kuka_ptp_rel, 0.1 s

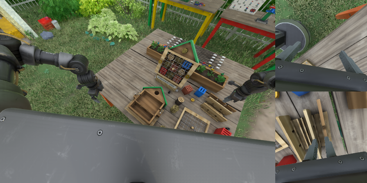R joints 79 55 -125 51 -50 21 -132, 486 -645 109, -1 1 -100, 74 -67 -1, 21. L joints 89 48 -123 121 -60 -17 72, 390 324 160, 0 0 -100, 100 7 0, 110. Torso joints 839. Base. Camera 115 7 776, 48 6 -88, 12 -99 0

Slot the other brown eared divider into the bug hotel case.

R: PTP_REL {A1 -0.58, A2 -0.57, A3 -0.33, A4 -1.63, A5 0.38, A6 1.09, A7 -0.35}
